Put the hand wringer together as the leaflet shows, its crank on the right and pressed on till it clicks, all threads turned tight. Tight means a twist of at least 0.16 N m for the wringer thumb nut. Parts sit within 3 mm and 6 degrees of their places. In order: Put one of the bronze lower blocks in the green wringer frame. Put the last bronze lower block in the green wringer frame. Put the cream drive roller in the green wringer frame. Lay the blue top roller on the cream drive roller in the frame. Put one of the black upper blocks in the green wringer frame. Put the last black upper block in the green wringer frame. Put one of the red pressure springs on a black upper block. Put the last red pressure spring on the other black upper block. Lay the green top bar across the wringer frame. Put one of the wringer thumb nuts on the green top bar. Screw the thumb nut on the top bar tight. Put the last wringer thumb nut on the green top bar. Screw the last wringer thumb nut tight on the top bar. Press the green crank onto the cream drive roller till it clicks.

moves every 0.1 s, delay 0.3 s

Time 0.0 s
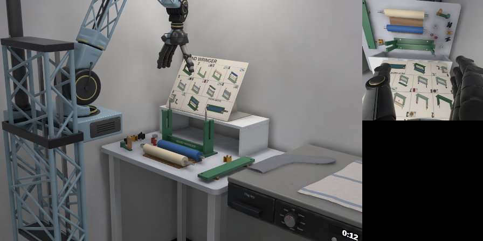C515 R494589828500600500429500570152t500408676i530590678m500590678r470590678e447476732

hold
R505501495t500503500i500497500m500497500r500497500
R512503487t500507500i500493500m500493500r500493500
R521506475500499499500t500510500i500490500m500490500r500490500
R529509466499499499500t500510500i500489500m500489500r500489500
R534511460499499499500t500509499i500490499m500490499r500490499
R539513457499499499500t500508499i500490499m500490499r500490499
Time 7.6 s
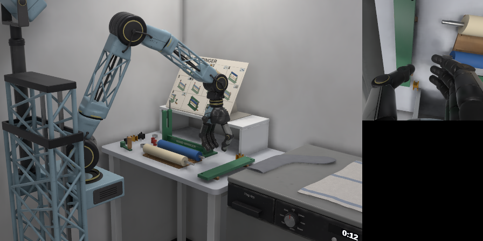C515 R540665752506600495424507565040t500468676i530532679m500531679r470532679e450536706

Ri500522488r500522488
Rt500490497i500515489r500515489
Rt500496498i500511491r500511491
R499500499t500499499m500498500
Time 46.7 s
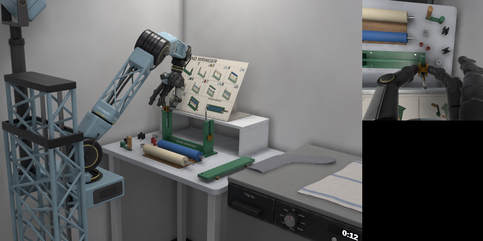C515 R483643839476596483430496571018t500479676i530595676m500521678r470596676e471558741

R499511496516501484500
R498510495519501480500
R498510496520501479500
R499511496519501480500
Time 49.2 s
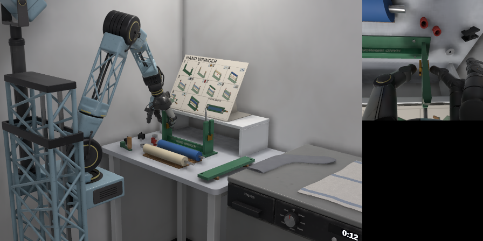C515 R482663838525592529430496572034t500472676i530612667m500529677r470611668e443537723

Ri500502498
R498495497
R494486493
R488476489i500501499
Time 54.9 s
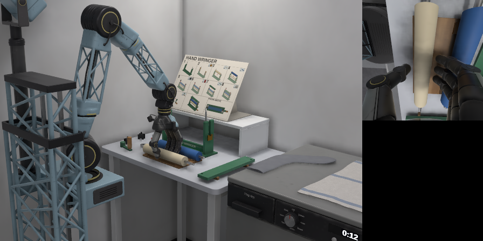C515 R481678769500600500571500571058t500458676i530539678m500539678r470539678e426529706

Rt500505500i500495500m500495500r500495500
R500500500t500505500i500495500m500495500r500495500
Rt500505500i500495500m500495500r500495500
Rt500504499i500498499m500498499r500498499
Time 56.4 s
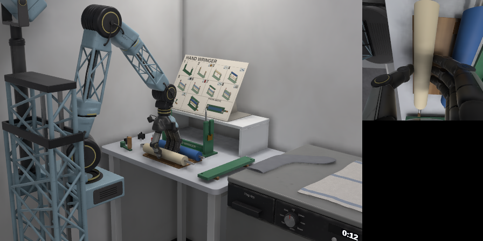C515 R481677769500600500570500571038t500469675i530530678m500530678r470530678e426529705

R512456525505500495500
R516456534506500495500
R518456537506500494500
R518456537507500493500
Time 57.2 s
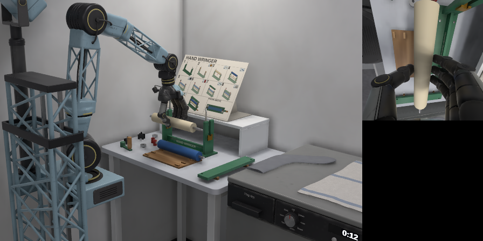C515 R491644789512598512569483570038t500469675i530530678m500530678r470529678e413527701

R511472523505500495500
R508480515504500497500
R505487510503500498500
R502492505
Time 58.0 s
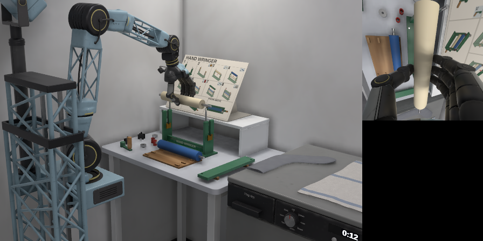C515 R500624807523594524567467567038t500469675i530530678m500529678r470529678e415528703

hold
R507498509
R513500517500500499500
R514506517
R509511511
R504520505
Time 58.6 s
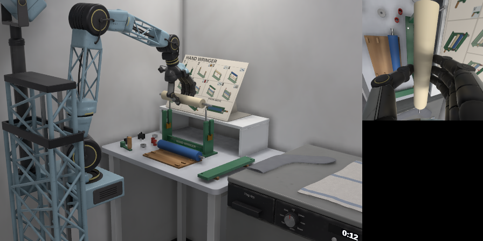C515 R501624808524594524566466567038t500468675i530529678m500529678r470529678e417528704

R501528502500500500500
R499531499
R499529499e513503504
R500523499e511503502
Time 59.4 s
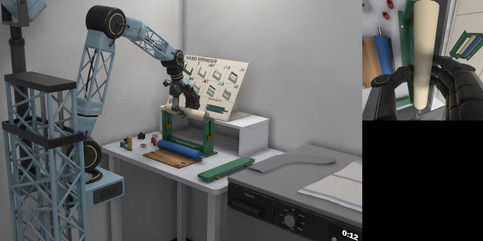C515 R506643814524594524566466567038t500468675i530529678m500529678r470529678e430531710

R500518499
R500514499499500499500
R499510499
R497506501
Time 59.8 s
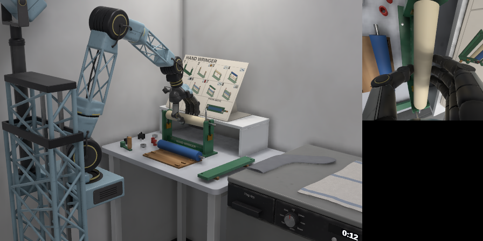C515 R506650814526594522566466567038t500468675i530529678m500529678r470529678e433532712

R497503502
hold
R499498500
R499500500501500501500
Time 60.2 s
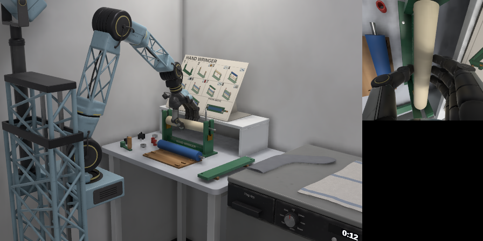C515 R506656814527594521565466567038t500468675i530529678m500529678r470529678e435533714

R500504500502500502500
R500507499502500502500
R500508499
R500506498
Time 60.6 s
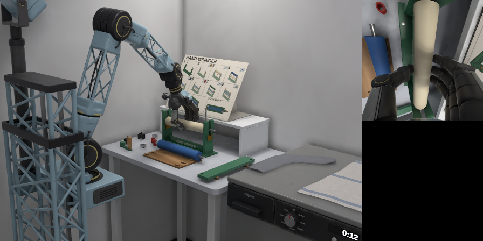C515 R505657814527594522566466567038t500468675i530529678m500529678r470529678e435533715

R501506499t500521493i500489497m500489497r500488496
Rt500507498i500496499m500496499r500496499
Rt500499500i500501500m500501500r500501500
hold
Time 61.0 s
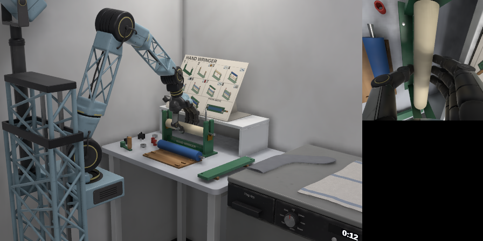C515 R506661814525594523566466567038t500468675i530529678m500529678r470529678e437534715

Rt500499500i500501500m500501500r500501500
Ri500501500m500501500r500501500
Rt500497500i500503500m500503500r500503500
R500501499t500493500i500507500m500507500r500508500
Rt500492500i500507500m500507500
Rt500495500i500505500m500505500
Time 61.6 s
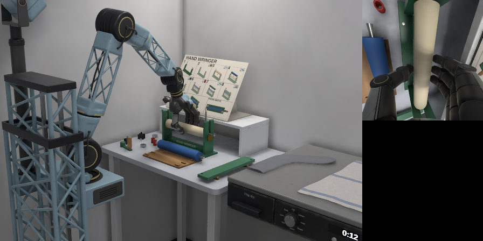C515 R506662814525594524566466567042t500466675i530532678m500532678r470531678e438534715

Ri500502500m500502500r500502500
hold
hold
hold
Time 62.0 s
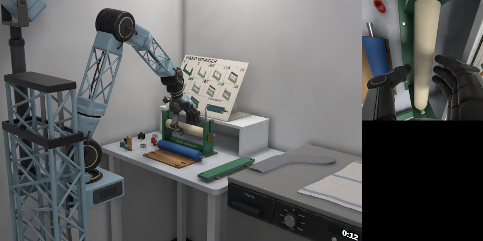C515 R506662814525594523566466567056t500460675i530539678m500538678r470539678e438534715

R497489497
R494477494500500501500t500499501i500501500m500501500
R489469489499500502500
R487471486498500503500t500499500
R487478488497500503500
R490488489497500503500
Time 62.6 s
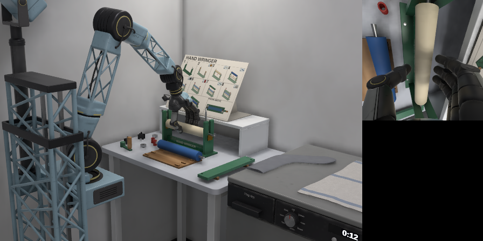C515 R504657813525594524566466567056t500459676i530539678m500539678r470539678e434532713

R492499484495500505500
R492506476493500507500
R496519468491500509500
R500531464490500510500
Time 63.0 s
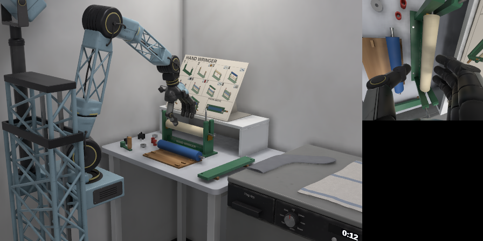C515 R499648807521596521568471568058t500458676i530539678m500539678r470539678e426530708

R503534467491500510500
R502528474492500508500
R501520481494500505500
R501513488497500503500
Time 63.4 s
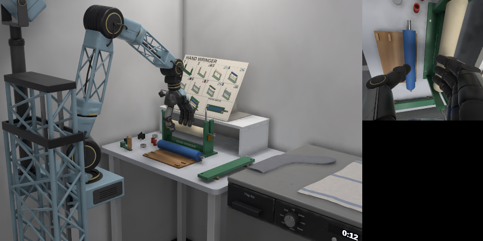C515 R497655795510599509570487570058t500458676i530539678m500539678r470539678e429530708

R501507493498500502500
R501504496
R500502498
hold
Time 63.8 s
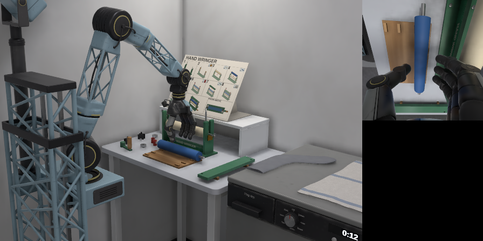C515 R497665786501600501571498571058t500458676i530539678m500539678r470539678e436532710

hold
hold
R499509500
R499519500
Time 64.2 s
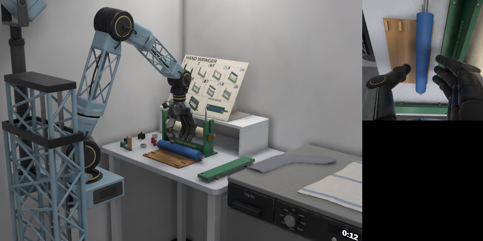C515 R497666785500600500571500571058t500458676i530539678m500539678r470539678e437533710

R499524500
R500523499
R500518499500500500500
R500513500t500501500i500498500m500498500r500498500
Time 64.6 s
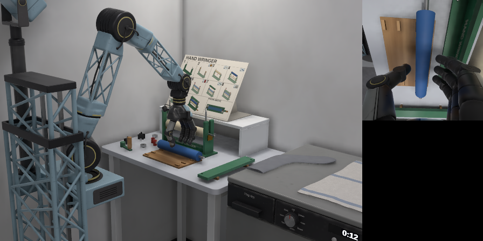C515 R497671785500600500571500571058t500458676i530539678m500539678r470539678e439533711

R500508501t500505500i500495500m500495500r500494500e507502500
R499505500
Rt500505500i500495500m500495500r500494500
Rt500505500i500495500m500495500r500494500
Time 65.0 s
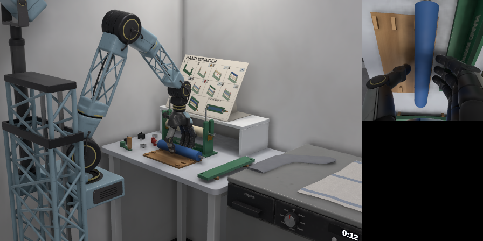C515 R497678785500600500571500571057t500459676i530539678m500539678r470538678e444535713

R500500500t500505500i500495500m500495500r500494500
Rt500505500i500495500m500495500r500499500
Rt500505500i500495500m500495500
Rt500503499i500498499m500498499r500497499
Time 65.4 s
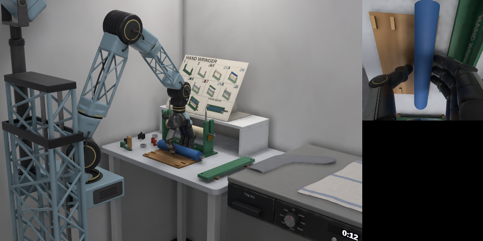C515 R497679785500600500571500571045t500464676i530533678m500532678r470531679e445536713

Rt500514496i500493498m500493498r500490498
Rt500524491i500487496m500487496r500485496
Rt500529489i500485495m500485495r500484495
Ri500484495m500484495r500484495
Ri500485496m500485496
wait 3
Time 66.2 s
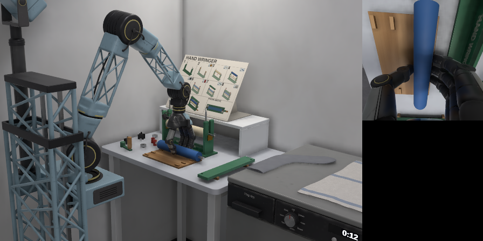C515 R497679785500600500571500571038t500468675i530529678m500529678r470529678e445536713

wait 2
R500489500
R500477500
R500462502501500499500
R499449506502500498500
R496440512504500495500
R494438518507500493500
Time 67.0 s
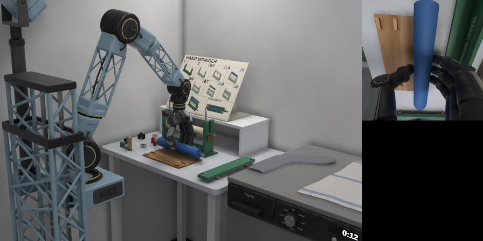C515 R497674785500600500571500571038t500468675i530529678m500529678r470529678e442535712

R494438521508500492500
R495439522508500492500
R497442522508500492500
R499449523508500493500
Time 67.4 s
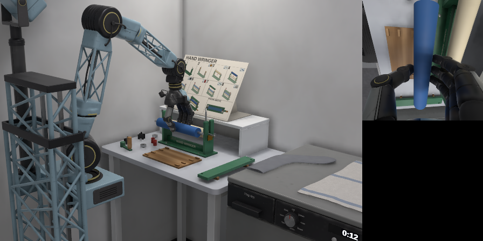C515 R495650791508599508570489570038t500468675i530529678m500529678r470529678e427530706

R505463521507500494500
R509478518505500495500
R511490514504500497500
R510496511503500498500
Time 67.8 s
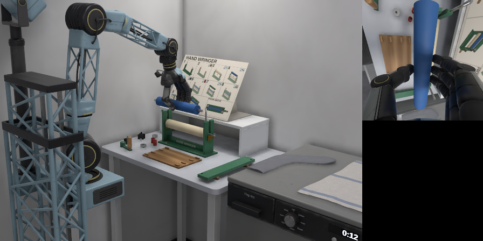C515 R495627801519596519568473568038t500468675i530529678m500529678r470529678e413527702

R507498508502500498500
R503498505
R501497502
hold
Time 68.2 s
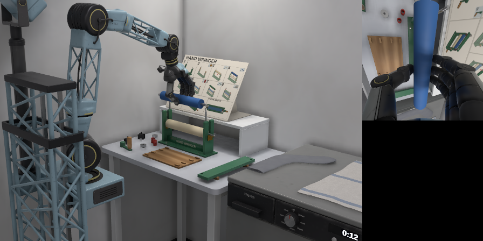C515 R499624806523594523567467567038t500468675i530529678m500529678r470529678e414528702

R500498499
hold
hold
hold
R507498506
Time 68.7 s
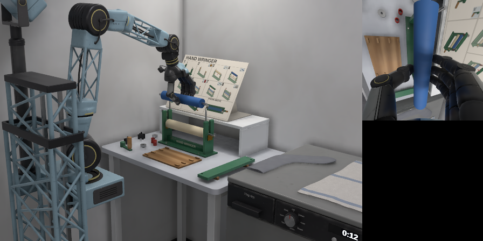C515 R500624807524594524567466567038t500468675i530529678m500529678r470529678e415528703

R515500512
R516506513
R510511509
R504518504
R501526501
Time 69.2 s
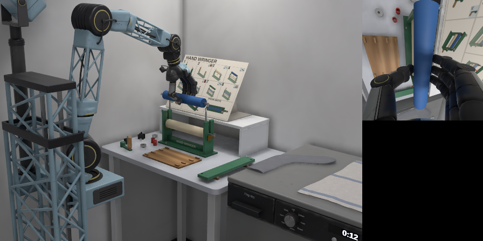C515 R503624810524594524567466567038t500468675i530529678m500529678r470529678e419528705

R500529499
R499527499
R499522499
R499516499
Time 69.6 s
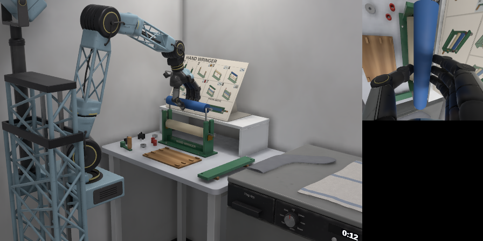C515 R506633812524594524567466566038t500468675i530529678m500529678r470529678e426530708

R499513499
R500512499e509502501
R499513499
R499512498
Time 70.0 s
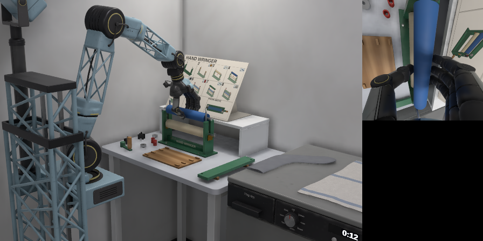C515 R506643812524594524567466566038t500468675i530529678m500529678r470529678e429531710

R498509498
R498508499t500520494i500488497m500487497r500486497
R498505499t500507498i500495499m500495499r500495499
Rt500499500i500499500m500500499r500500499
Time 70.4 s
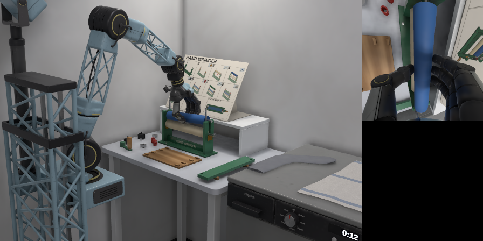C515 R507648813525594524566466567038t500469675i530530678m500530678r470530678e432531710

Ri500501500m500501500r500501499
Rt500499500
Rt500499500m500501500r500501500
Rt500497500i500502500m500502500r500502500
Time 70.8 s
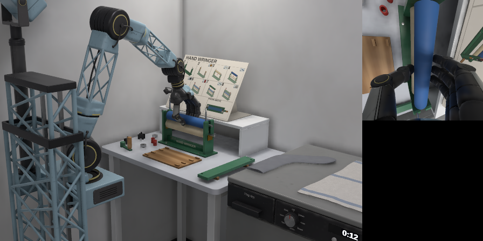C515 R506650813524594525566466566040t500468675i530531678m500531679r470531679e433532711

Rt500492500i500507500m500507499r500506500
Ri500508499m500507499r500507499
Rt500495501i500506500m500504500r500505500
Ri500501500m500501500r500502500
hold
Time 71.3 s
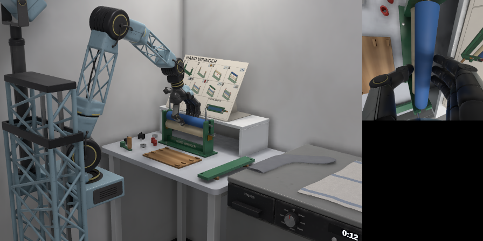C515 R506650812524594524567466566047t500465675i530535678m500535679r470535678e433532711

Rr500499500
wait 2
R497489497
R495478494
R493473492
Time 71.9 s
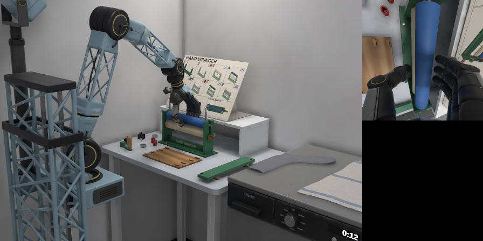C515 R506650812524594524567466566056t500459676i530539678m500539678r470539678e433532711

R495477494
R497486497
hold
hold
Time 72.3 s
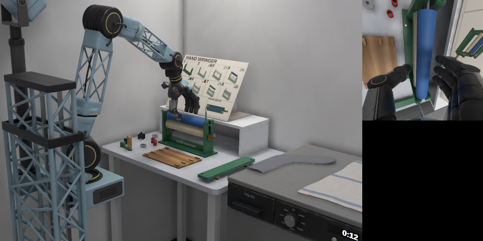C515 R504642810524594524567466566056t500459676i530539678m500539678r470539678e427530708

hold
hold
Rt500497501i500504501m500502501r500505501
Rt500485504i500520502m500515503r500520502
Rt500466505i500552498m500533504r500552498
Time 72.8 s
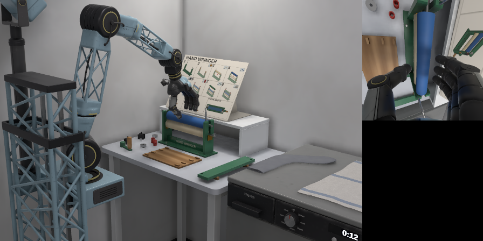C515 R503640809524594524567466566056t500459676i530539678m500539678r470539678e425529707

Rt500455500i500572485m500544500r500571485
Rt500463497i500564478m500537496r500564478
Rt500479496i500538479m500522496r500532484
Rt500486495r500514490
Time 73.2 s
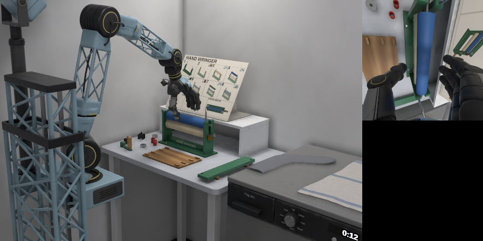C515 R503640810524594524567466566097t500440681i530572681m500561683r470572681e425529707

Rt500492497i500506494r500506495
Rt500495498r500504497
R497497498499496500500t500502500m500497500r500507494
R493491493497489498500t500507500m500493500
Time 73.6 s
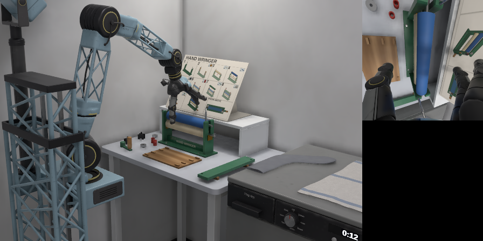C515 R503640810524594524567466566152t500411677i530622659m500590678r470617664e425529707

R489484488494481497500t500510500i500501500m500490500
R484478483492475496500t500510499m500490499
R481475481491471496500t500509499m500490499r500501499
R479473479490469496500t500508499m500490499
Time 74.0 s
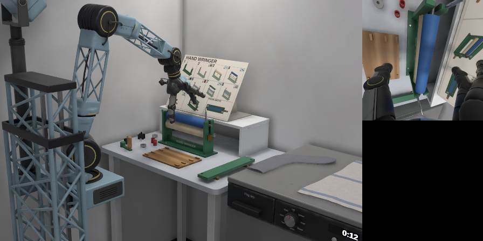C515 R501637808523594524558467574149t500413677i530624657m500585679r470624658e423529706

R480475481490468497500t500507500m500490500
R480479486491468497500t500507500m500489500
R479486494491467497500t500507500m500489500
R477496505491467498500t500507500m500488500
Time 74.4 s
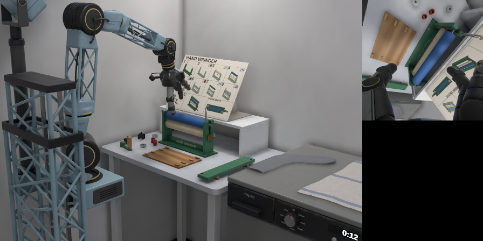C515 R493627800520596520519476595125t500423676i530625657m500572678r470625657e411527701

R476505515492468498500t500508500m500489500
R476511522493468498500t500508500m500488500
R475514526493467499500t500509500m500488500
R475516528493467499500t500509500m500488500
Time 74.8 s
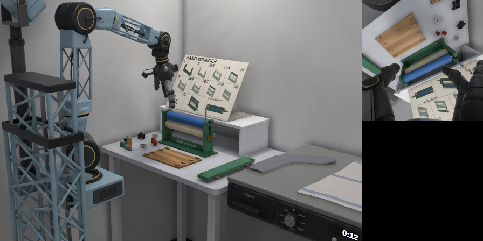C515 R483623799515597517471488595104t500431676i530625657m500559678r470625657e404527699

R476516528494467499500t500509500m500488500
R475515528495467499500t500509500m500488500
R475515527496467500500t500509500m500488500
R475515527496468500500t500509500m500488500
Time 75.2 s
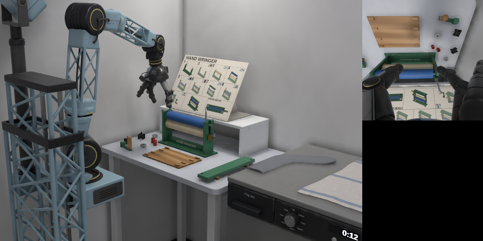C515 R473629810510599512429498570082t500440676i530625657m500545678r470625657e412527703

R475515527496468500500t500510500m500488500
R475515528497467500500t500511500m500494500
R476515527497467501500t500512500m500495500
R476516526497467501500t500512500m500496500
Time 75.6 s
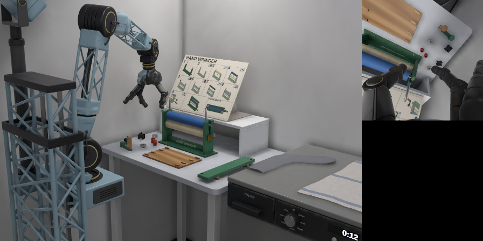C515 R462635821505599509404502529058t500450676i530625657m500531678r470625657e422529710

R480519526498467502500t500512500
R484523524499467502500t500513500
R490528522499467502500t500502500m500498500
R495532520499467502500t500507498i500498502m500488496r500498502
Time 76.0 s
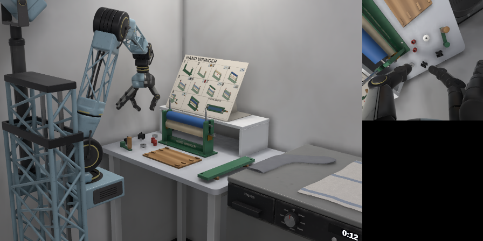C515 R452642833500600505402501479039t500462676i530625657m500524678r470625657e433534720

R499534519499467503500t500502500i500499500m500499500r500499500
R500535518500467503500t500505500m500502501
R500533517501469503500t500504500i500501499m500506502r500501499
R499529515501473503500t500506498i500502499m500493497r500502499
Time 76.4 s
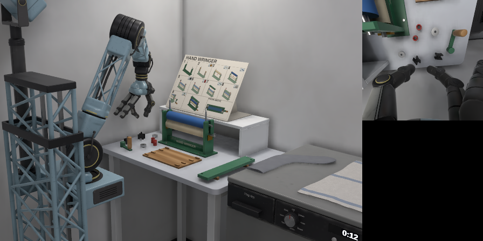C515 R449654842496600501424497435024t500470676i530624657m500517677r470624657e447541732

R500522511501479502500t500502500i500505496m500501500r500505496
R500515508501486501500
R500509504501492501500
R500505502501495501500m500503501
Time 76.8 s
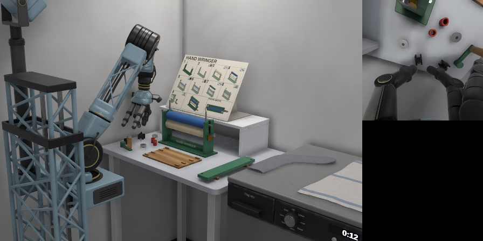C515 R449667849491600498459494409019t500475675i530622660m500518677r470622659e461553743

R500502501
hold
hold
R500500500
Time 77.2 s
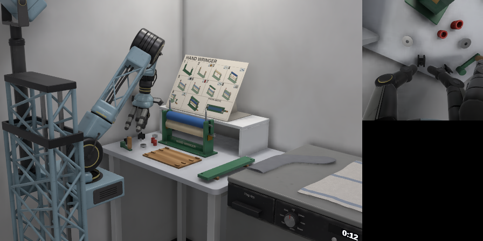C515 R449671850490599498470495405023t500475676i530625657m500522678r470625657e465557746

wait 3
R501507500
R501513500
R501514500
R500510500t500502500m500498500
